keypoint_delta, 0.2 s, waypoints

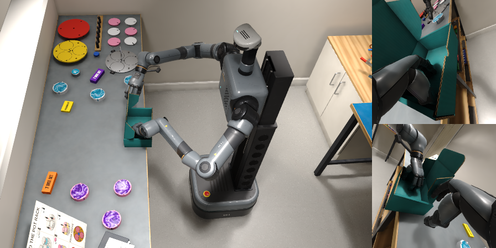R -205 1444 1312, -15 93 -35, -35 -38 -86, 56, tips 17 10 124, 27 82 125, 6 83 124, -16 84 121. L -158 1540 1109, -1 100 0, 62 1 -79, 59, tips 16 -7 123, 27 -82 124, 6 -82 124, -16 -84 121. Base. Camera 2408, 4 79 62, 100 -5 0

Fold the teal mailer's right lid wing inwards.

R512499476499502505474499508t500500500i500502500m500500500r500500500 L500516496493501513511501489t501496501i500500501m500501500r500500500 B500500500
